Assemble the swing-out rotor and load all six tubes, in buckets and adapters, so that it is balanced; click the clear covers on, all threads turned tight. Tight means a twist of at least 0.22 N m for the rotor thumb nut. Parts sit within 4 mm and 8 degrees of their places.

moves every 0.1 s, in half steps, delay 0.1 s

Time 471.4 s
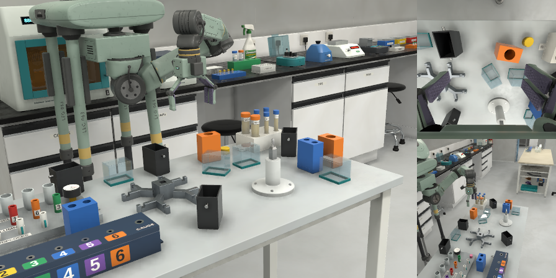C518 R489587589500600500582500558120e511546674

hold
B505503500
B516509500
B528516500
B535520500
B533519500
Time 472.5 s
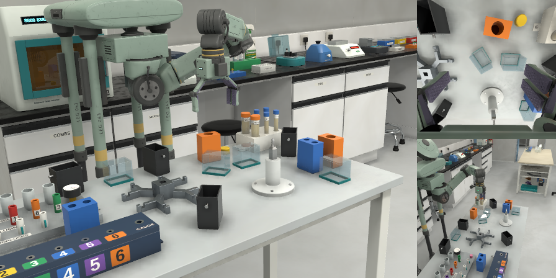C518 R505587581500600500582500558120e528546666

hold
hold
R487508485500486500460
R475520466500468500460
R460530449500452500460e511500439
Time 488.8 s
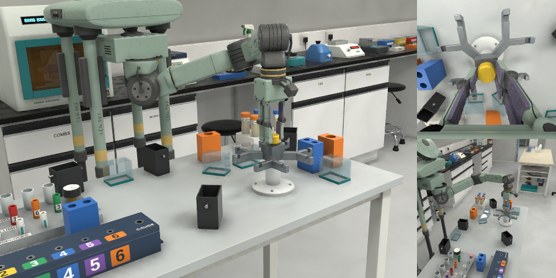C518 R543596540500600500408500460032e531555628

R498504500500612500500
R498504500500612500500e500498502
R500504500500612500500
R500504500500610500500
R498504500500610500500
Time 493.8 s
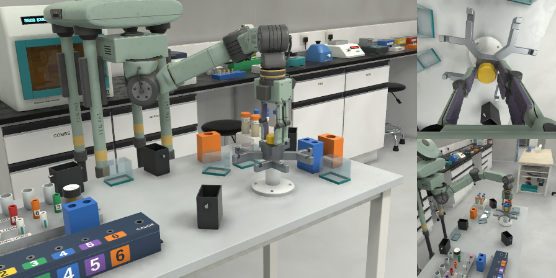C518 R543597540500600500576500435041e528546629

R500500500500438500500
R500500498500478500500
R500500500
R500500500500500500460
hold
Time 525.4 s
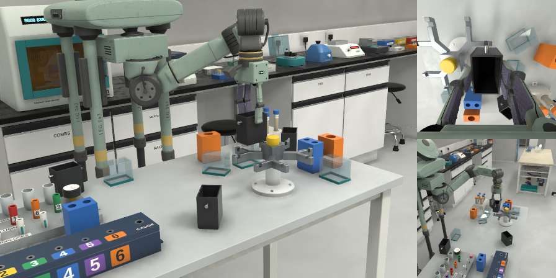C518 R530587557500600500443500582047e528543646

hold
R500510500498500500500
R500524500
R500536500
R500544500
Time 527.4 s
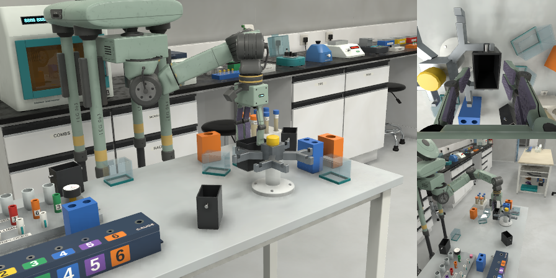C518 R530601557500600499443501582059e531549648

R452410494500498500500e490474481
R414448491e496490478
R389484489502498500503
R380510490502498500500e497498466
R374520490500496500500e502514454
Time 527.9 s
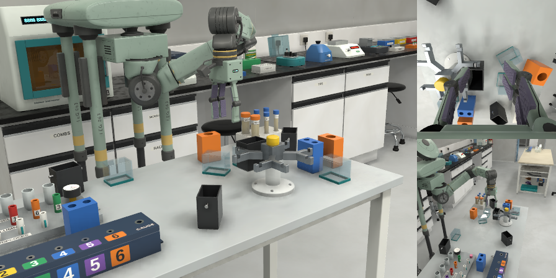C518 R510585555501600500441501581062e528542643

R378524490
R376522490502498502500e495512435
R376522490502498502500e492516423
R377524488500498502500e482504422
R381522488500496502500e479512416
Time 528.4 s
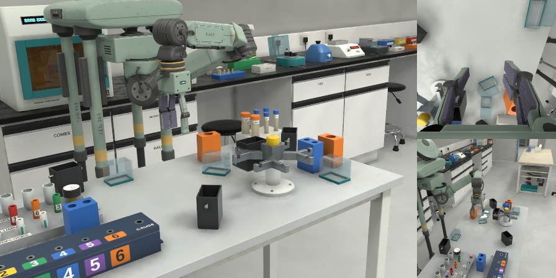C518 R476591552501600500439500580062e527545627

R378522490e471514409
R379524488500498502500e459504410
R379522488500498502500e454516404
R380520490500498502500e446516405
R381522488500498502500e433500414
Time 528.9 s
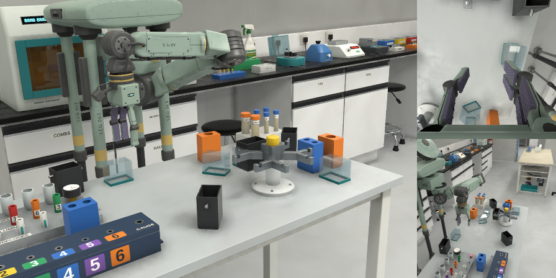C518 R443597548500600501437500578062e518547602

R376522490498496500500e425516407
R378522490e419524411
R385522488500498502500e416510427
R401518490500498502500e424500446
R428512492
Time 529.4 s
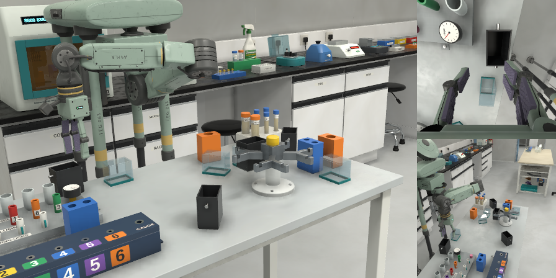C518 R411603545501600501435500576062e497550577

R458506495
R484502497
hold
hold
hold
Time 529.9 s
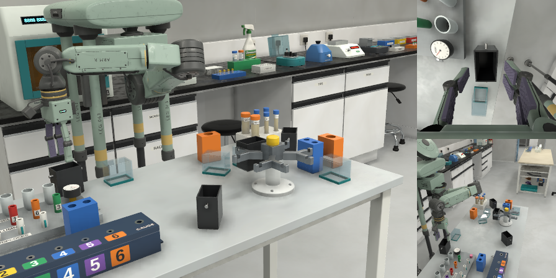C518 R403605544500600500435500576062e488550572

hold
R502522500
R502542500
R502550500
R500542500
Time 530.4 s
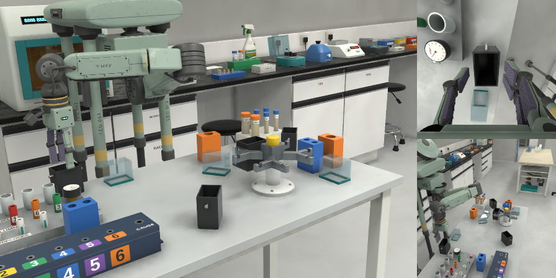C518 R403611544500600500435500576062e489552572

R500526500
hold
hold
R500500500500500500473
hold
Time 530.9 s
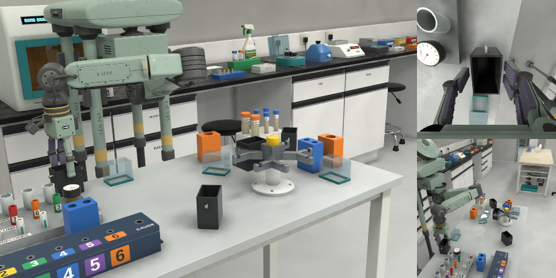C518 R403615544500600500435500576062e489554571

hold
hold
hold
hold
hold
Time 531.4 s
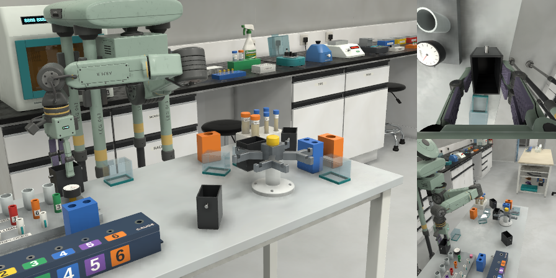C518 R403615544500600500435500576048e489554571

hold
hold
hold
hold
R506476499500498500500
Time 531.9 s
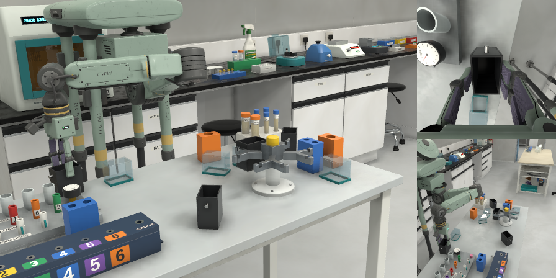C518 R403615544500600500435500576047e489554571

R518450498500494500500
R551434492500480500500
R583430487500466500500
R604444485500460500500
R614462483500458500500
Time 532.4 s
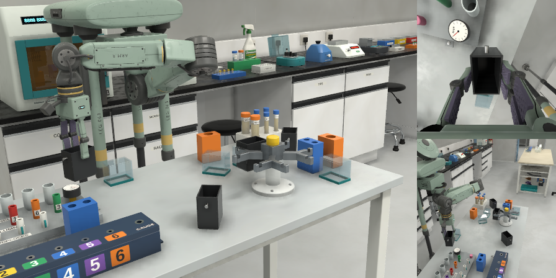C518 R417601542500600500422500563047e497548578

R618474484500458500500
R618478482500460498500
R622478482500458498500
R622478482500458498500e547502562
R622480482500458498500e539502557
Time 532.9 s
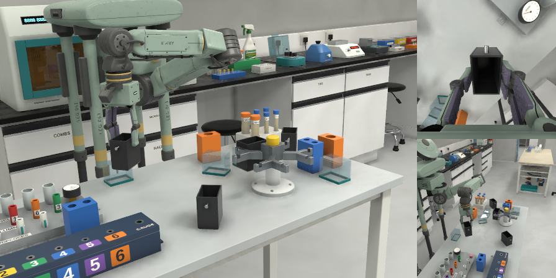C518 R450594538500600500404500527047e514545597

R618480482500460500500
R620478482500460498500
R618480482500460498500
R618480482500458498500
R620480482500458498500
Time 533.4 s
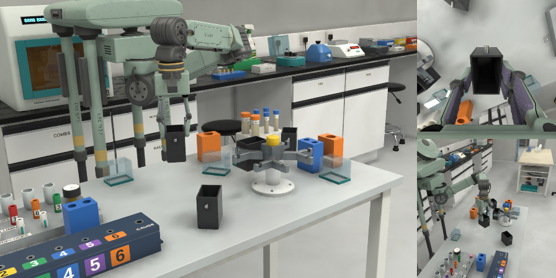C518 R483588533500600500401500488047e522545611

R620480482500460498500
R620482482498460500500
R618488482498460500500
R610496483500462498500
R579512487500474498500
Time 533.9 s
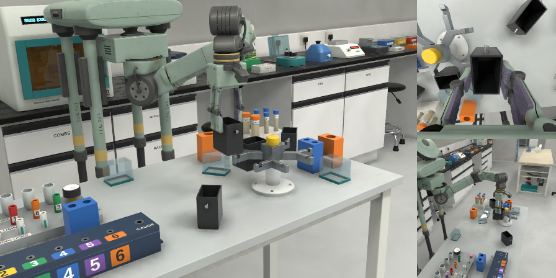C518 R516584529499600500413499451047e524545617

R545522490500486498500
R520516496
R504504498
hold
hold
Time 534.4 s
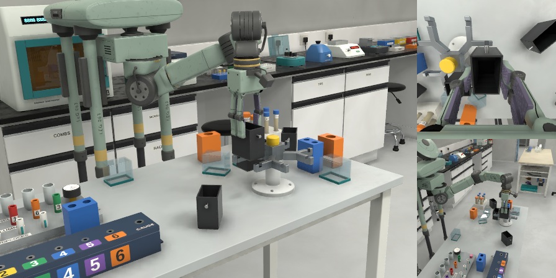C518 R525587528500600500418500443047e524547615

hold
hold
hold
R500510500
R500522500
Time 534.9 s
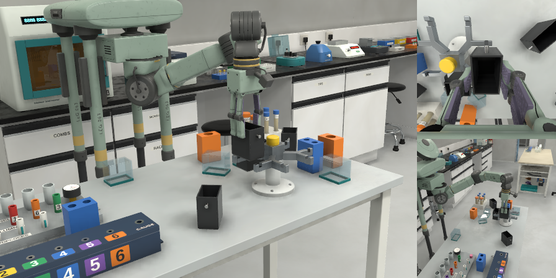C518 R525588528500600500418500443047e524547615

R500536500
R500544500
R500558500
R500566500
R500552500
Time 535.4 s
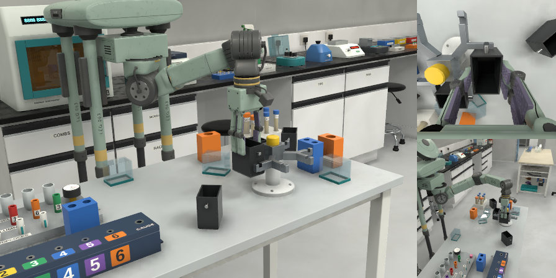C518 R525600528500600501418500443047e527551617

R500528500
R500512502
hold
hold
hold
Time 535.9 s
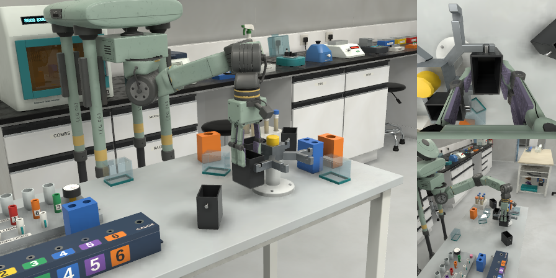C518 R525606528500600500418500443047e528555617

hold
hold
R500504500500500500512
hold
hold
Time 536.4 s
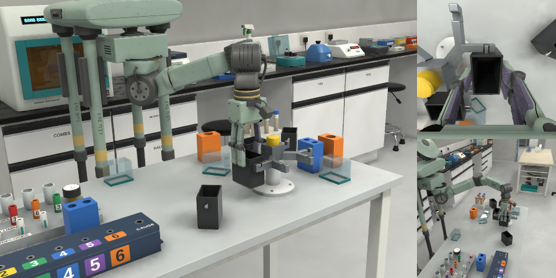C518 R525606528500600500418500443049e528555617

hold
R500494500
R500474500
R500450498
R495420492500506500500
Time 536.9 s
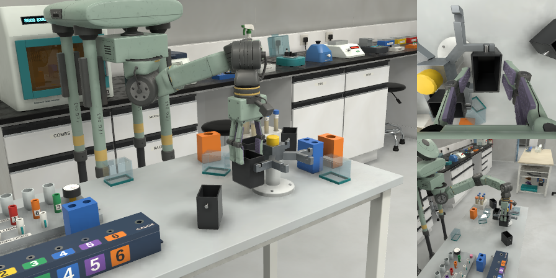C518 R525603528500600500418500443059e528554617

R486408481500514500500
R462450453500532500500
R442508425500548500503
R435544412500554500500
R433550412500556500500
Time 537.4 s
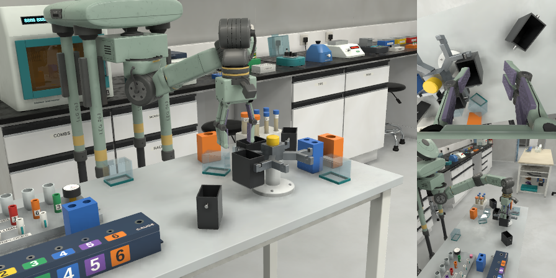C518 R516592515499600500405500468063e521549606

R435550414498554498500
R440546421498550498500
R455536440498540500500
R467526457498528500500
R484514479498514500500
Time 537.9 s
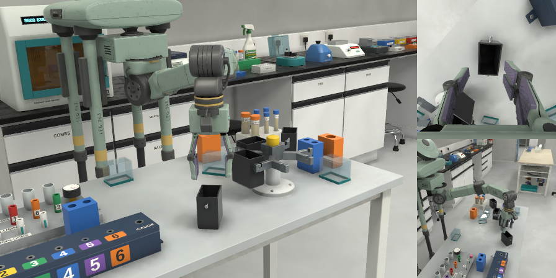C518 R501603495500600501401500512062e509557585

hold
hold
hold
hold
hold
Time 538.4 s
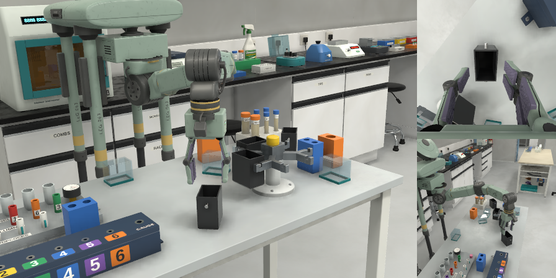C518 R500604494500600500401500515062e507558582

hold
hold
hold
hold
hold
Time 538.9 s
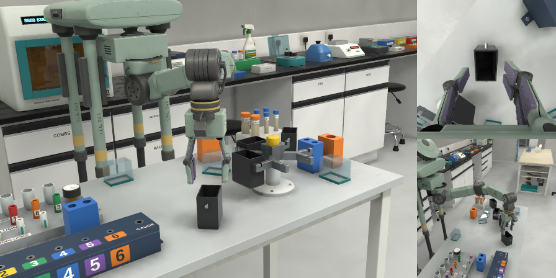C518 R500604494500600500401500515062e507558582

hold
hold
hold
hold
hold
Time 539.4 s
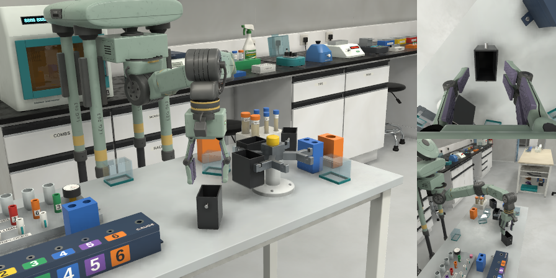C518 R500604494500600500401500515062e507558582

hold
R500522500
R502544500
R502552498
R500544500
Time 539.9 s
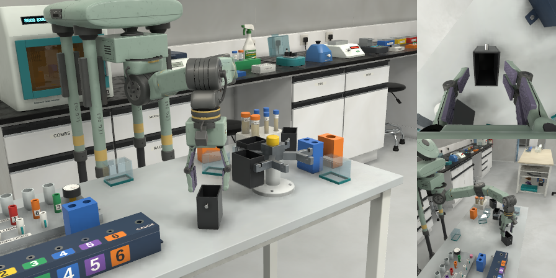C518 R501611494500600500401500515062e508561583

R498526500
R500510500
hold
R500500500500502500473
hold
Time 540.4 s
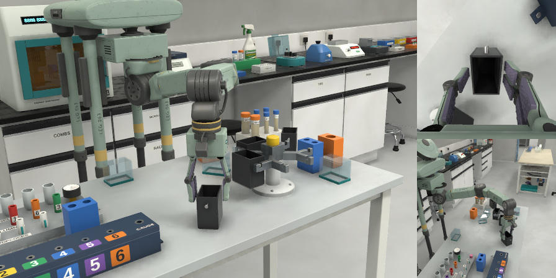C518 R500615493500600500401500515062e509564583

hold
hold
hold
hold
hold
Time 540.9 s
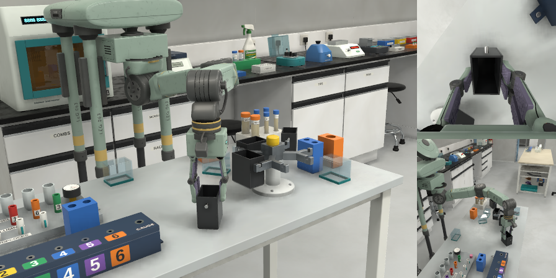C518 R500615493500600500401500516048e509564583

hold
hold
hold
hold
hold
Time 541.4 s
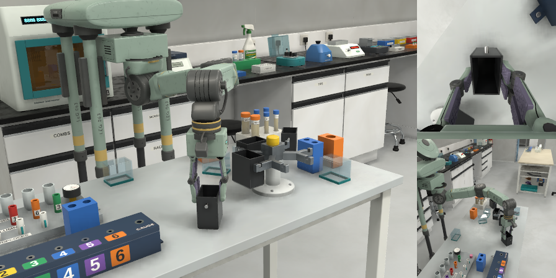C518 R500615493500600500401500516047e509564583

R500476500
R500450500
R506418504500502500500
R515398509500506500500
R535396517500520500500
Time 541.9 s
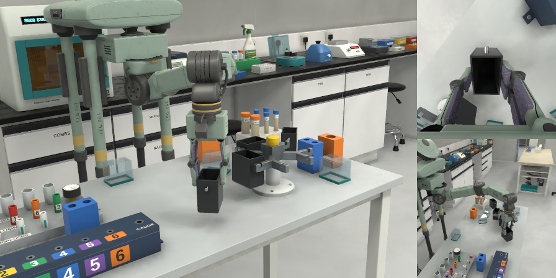C518 R501602494500600500402500517047e508559583

R554410527500534500500
R577432539500538500500
R592454548500538500500
R602474553500540500500
R600488552500540498500
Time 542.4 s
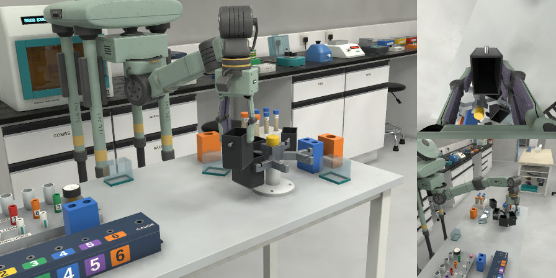C518 R520583504499600500412500547047e509550589

R604496553500540498500
R604498553500540500500
R598506550502538500500
R589512546502534498500
R563522533500524498500
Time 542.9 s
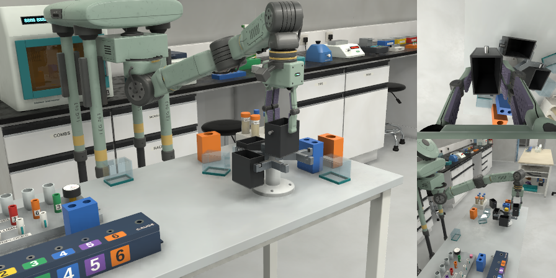C518 R547583519499600500435500576047e517550598

R539526519500514500500
R515516507500506500500
R502504500
hold
hold
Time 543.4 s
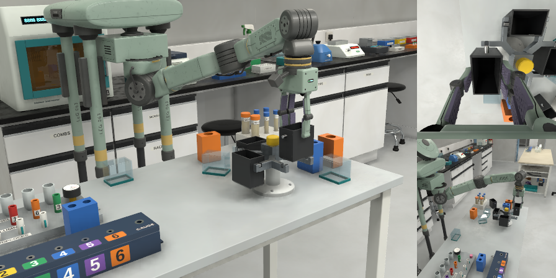C518 R555587522500600500442500582047e520553602

hold
hold
hold
hold
R500510502
